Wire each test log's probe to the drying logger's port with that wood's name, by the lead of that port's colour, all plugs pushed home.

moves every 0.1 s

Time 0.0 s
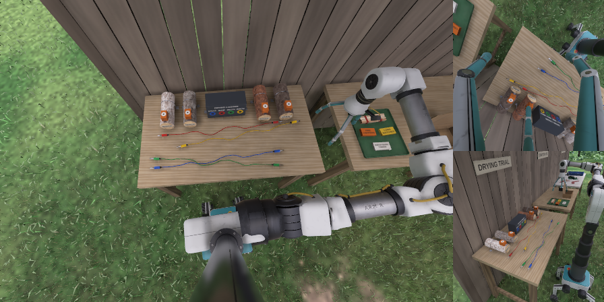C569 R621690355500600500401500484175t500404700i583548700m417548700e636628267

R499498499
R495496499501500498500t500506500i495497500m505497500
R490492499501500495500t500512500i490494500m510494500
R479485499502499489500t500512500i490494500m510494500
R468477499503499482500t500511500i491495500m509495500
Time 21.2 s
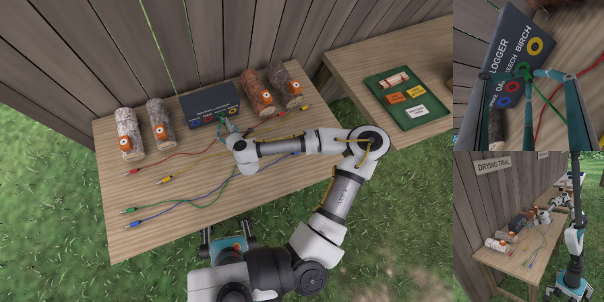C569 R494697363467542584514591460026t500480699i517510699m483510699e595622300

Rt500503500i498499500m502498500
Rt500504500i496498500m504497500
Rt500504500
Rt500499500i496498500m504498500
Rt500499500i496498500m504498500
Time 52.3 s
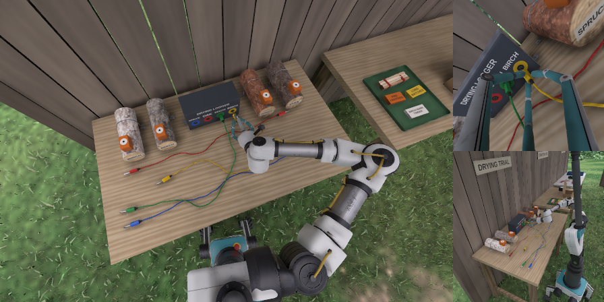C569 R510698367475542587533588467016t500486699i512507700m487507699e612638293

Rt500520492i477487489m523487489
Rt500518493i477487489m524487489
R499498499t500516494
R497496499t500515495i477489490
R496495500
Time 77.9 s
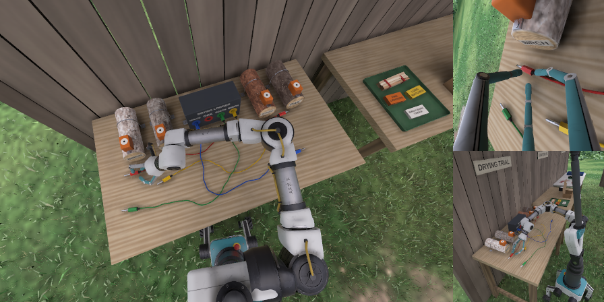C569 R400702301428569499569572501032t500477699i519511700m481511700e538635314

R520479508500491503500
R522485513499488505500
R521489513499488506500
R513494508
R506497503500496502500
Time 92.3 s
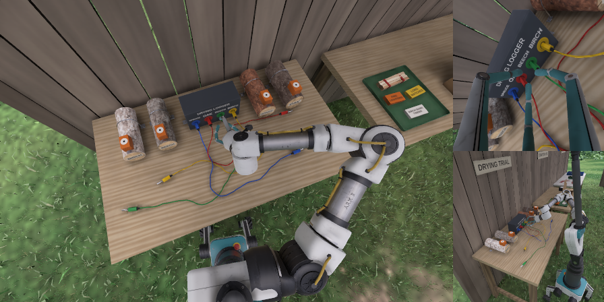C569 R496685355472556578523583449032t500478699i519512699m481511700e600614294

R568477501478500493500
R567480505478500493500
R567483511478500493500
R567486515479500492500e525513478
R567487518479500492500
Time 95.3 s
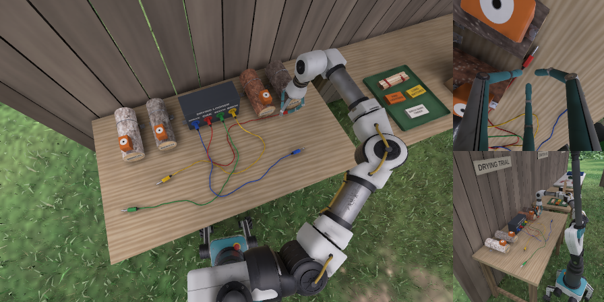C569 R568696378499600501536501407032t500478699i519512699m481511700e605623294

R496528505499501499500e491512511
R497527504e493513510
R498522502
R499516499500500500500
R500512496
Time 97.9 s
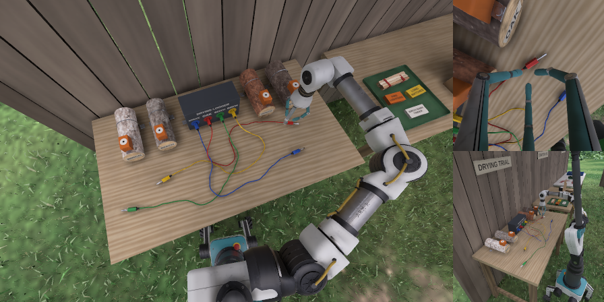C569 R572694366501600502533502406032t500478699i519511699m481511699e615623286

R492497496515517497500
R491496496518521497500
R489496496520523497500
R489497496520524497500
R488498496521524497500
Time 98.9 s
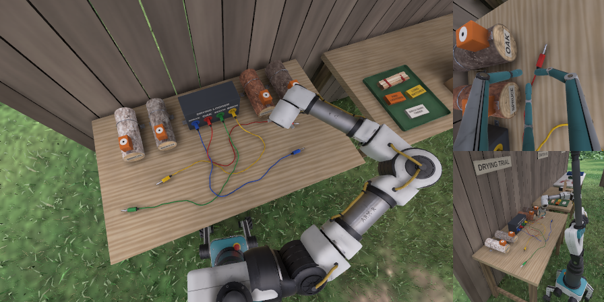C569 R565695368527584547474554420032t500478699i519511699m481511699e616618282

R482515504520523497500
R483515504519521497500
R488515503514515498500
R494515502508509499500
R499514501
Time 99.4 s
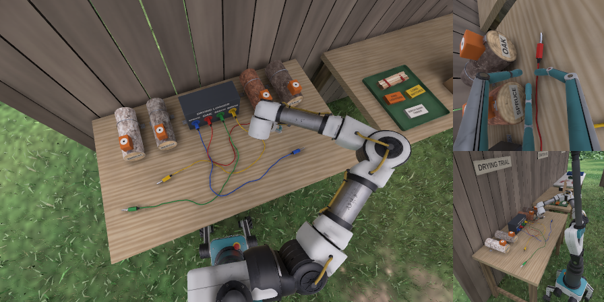C569 R561703371545569556457572445032t500478699i519511699m481511699e603618294

R502514500
R502512499
R502509496
R504504491
R507501485e509499494
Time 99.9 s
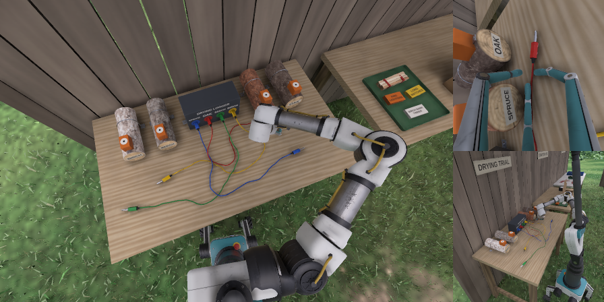C569 R562707370545569557457572446031t500478699i519510699m480509699e604621295

R510500481i501501500
R511500479i501502501
R512499478m501503500
R511499478i501503501m501504500
R508498484i502503501
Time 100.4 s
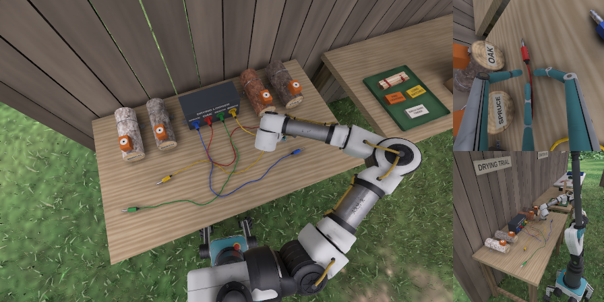C569 R567707361545569557457572446030t500478699i518510699m480510699e610620289

R504494490i502504501m501504501
R500484495
R497474496i502503501
R495468496i500499500m500499500e501488493
R496471496
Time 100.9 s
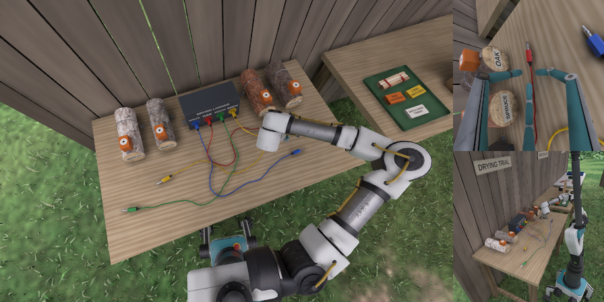C569 R567698359545569556457572446033t500478699i520513700m481513700e612618286

R497481497i499498499m500498499
R498490498
Rm500499500
hold
hold
R498497492500503499500
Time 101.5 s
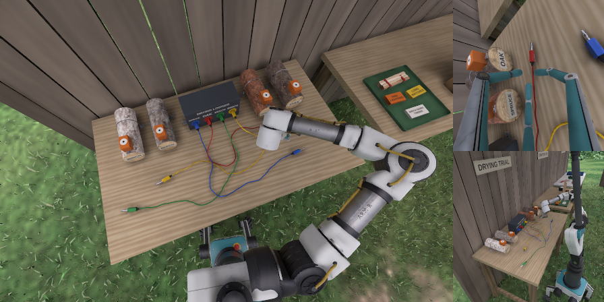C569 R567695358545569556457572446032t500478699i519511699m481511700e612615285

R497495483501506499500
R495491467501511499500
R494487454502516498500e486491508
R493484442502520498500e480487510
R493484437502522497500e474480510
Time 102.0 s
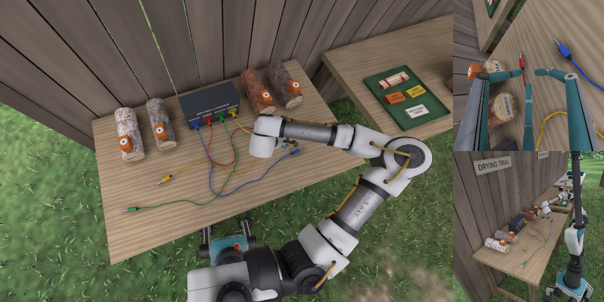C569 R566691344555567549450574455032t500478699i519511699m481511700e607612288

R494489441501522497500e472477509
R496497450501520497500e475484510
R499509466501516498500
R502518480500511499500
R503520491500507499500
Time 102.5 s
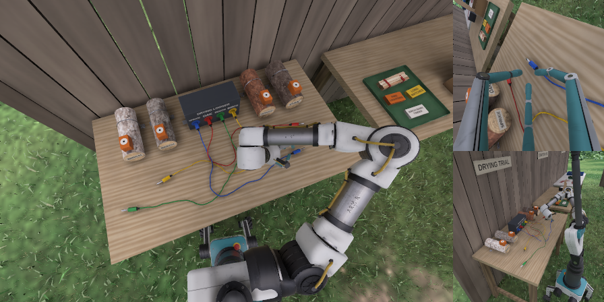C569 R566692324569564534442577472032t500478699i519511699m481511700e597607293

R502517496
R501510499500502500500
R500504499
hold
hold
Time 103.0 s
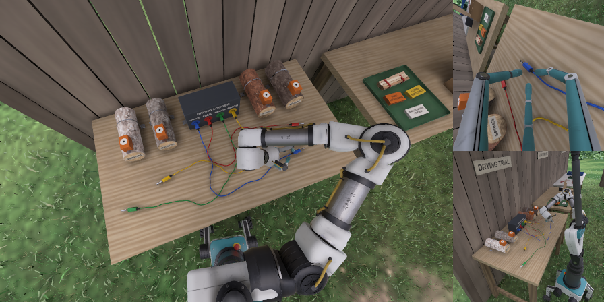C569 R567697323570564531441576474032t500478699i519511699m481511700e596610295

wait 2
R502500501
R506502502
R513506505
R519509508
R523511509
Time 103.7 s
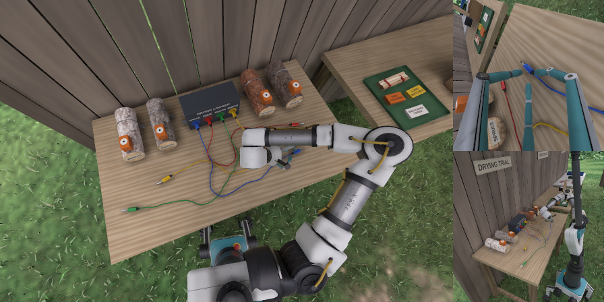C569 R571699325570565531441576474032t500478699i519511699m481511700e599612293

R524512510e519508490
R519512508
R514512506
R508511503
R505510501
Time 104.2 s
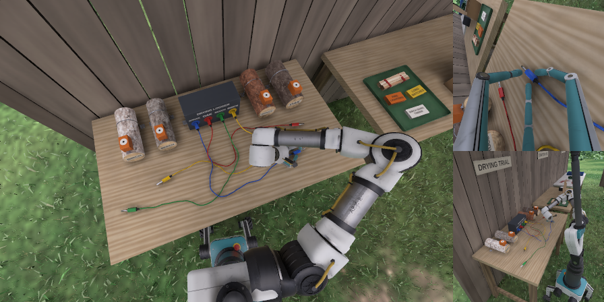C569 R579704328570564531441576473032t500478699i519511699m481511700e605614290

R502507500
R501505500t500502500i498499500m503498500
Rt500504500i496498500m505498500
R500503499t500504500m505498500
R500503499t500504500i496499500m505499500
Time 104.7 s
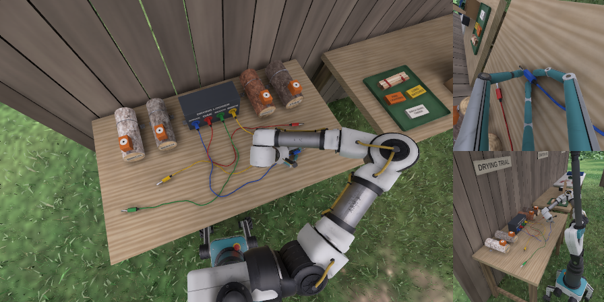C569 R580707328570564531441576474022t500481699i516508699m485507699e605616291

R500503499t500504500i496499500m504499500
Rt500504500i500503501m500502500
R500502499t500504500
R500502499t500504500i501504501
Rt500501500i498502500m503502500
Rt500504498i493500499m508499498
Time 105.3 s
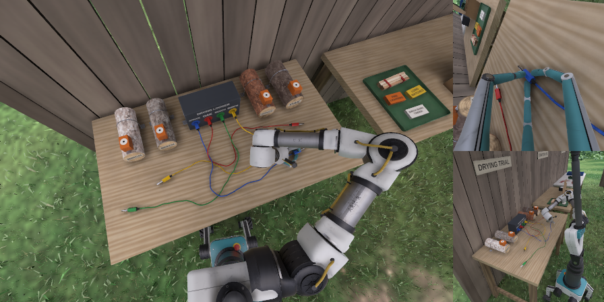C569 R580708329570564531441577474016t500486699i515504698m487504698e605616292

hold
Rt500505498m507500499
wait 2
R500498499
R500494499
R499484501500500502500
R497472503501502504500t500502500i493499498m507498498
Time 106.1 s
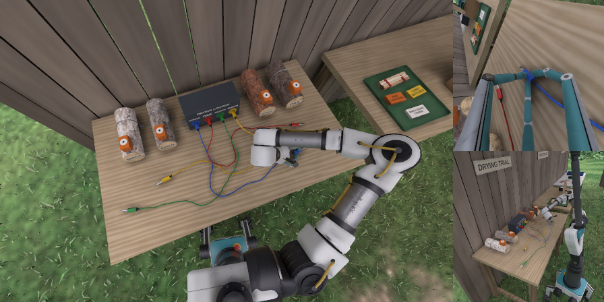C569 R580705328569565531440576474014t500489698i514506699m487506699e606616290

R494457509501504509500m508497497e516487479
R491447515500506514500e519484474
R489438521500508519500i492498498m508498498
R488434524500510522500m507499498
R488434526500510523500i493498498
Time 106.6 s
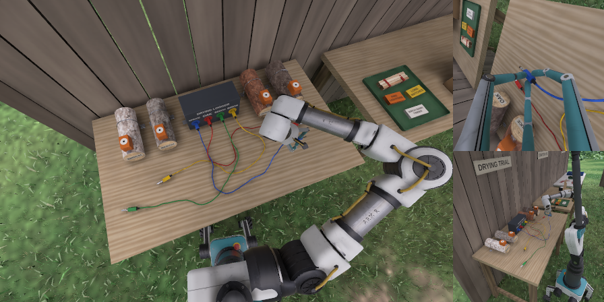C569 R575682337554581524421558482014t500489698i514506699m487505699e614610281

R487438528500510524500
R486447529500511525500m508498498e504496493
R485458530500511526500i492498497
R485469532500512527500
R485478532500512527500t500500501
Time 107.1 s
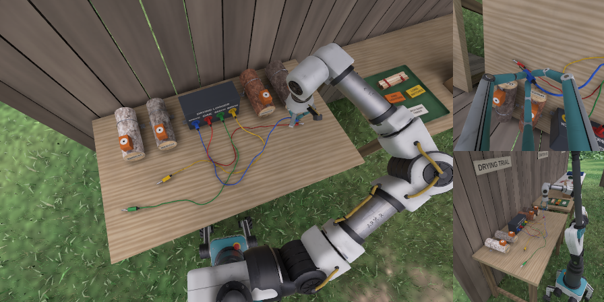C569 R568664349525595517404526495014t500489698i514506699m487506699e615609278

R485483533500512528500i493499498m508499497
R485484532500512528500t500500499
R485484532501512528500t500500499
R484485532501512528500i492499498
R484486531501512528500
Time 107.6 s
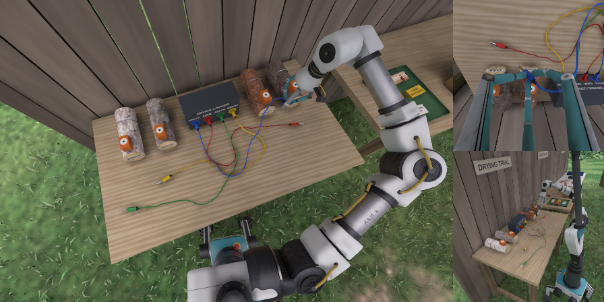C569 R557657365482597515403480515014t500488698i514506699m488506699e615614282

R484488531500512527500
R485492530500511524500
R486497528500509521500e499515508
R487503527500507516500
R487507525501505513500
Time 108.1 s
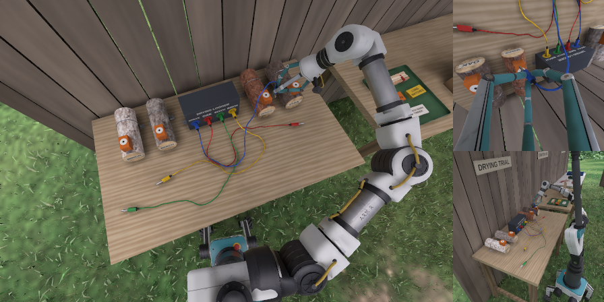C569 R549655378454587519418450529014t500488698i514506699m488506699e614620285

R488510524501504510500
R489510521501504508500
R491508516500503506500
R494505510500502504500
R496502504
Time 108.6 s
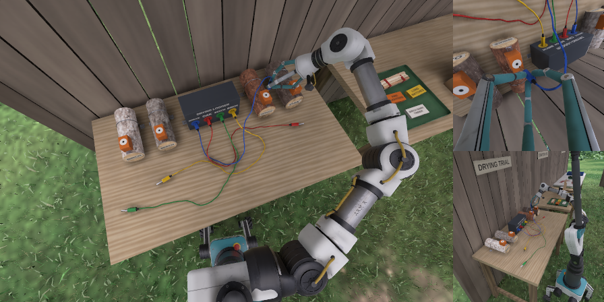C569 R545659386446582521425442532014t500488698i514506699m488506699e612624289

R498499501501501501500
hold
hold
hold
hold
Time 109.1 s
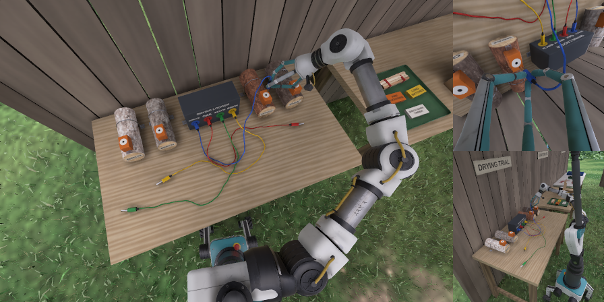C569 R545659387446581522426441532014t500488698i514506699m488506699e612625289

hold
R500501499500499501500
R500504499499499501500t500502500i488497496m511497496
R500508500498499502500i487497496m512496496
R499509500498499502500
R499509500i488498496m511497496
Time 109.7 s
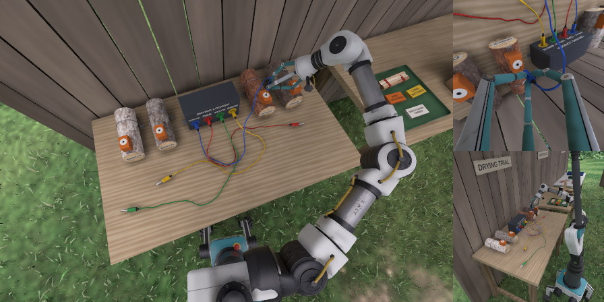C569 R545661387444580520426441533013t500489699i514506699m488505699e612627290

R499507500
R500507499500499500500
R499506498
R499506498
R499506498
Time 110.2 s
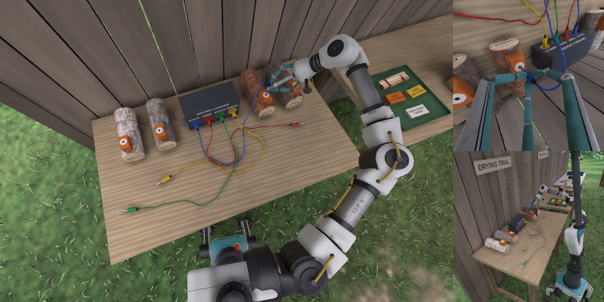C569 R545665387443580519426440532013t500489699i514506699m488505699e612628290

R499507498
R500508498
R500507498m511498496
R500507498
Rm511497497
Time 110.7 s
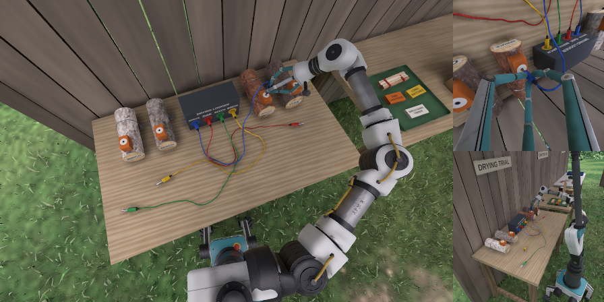C569 R545668387443580519427440532013t500490698i513507699m487507698e613630290

Ri489496496m511496497
hold
hold
hold
Ri492497498m509497498
Ri497499499m503499499
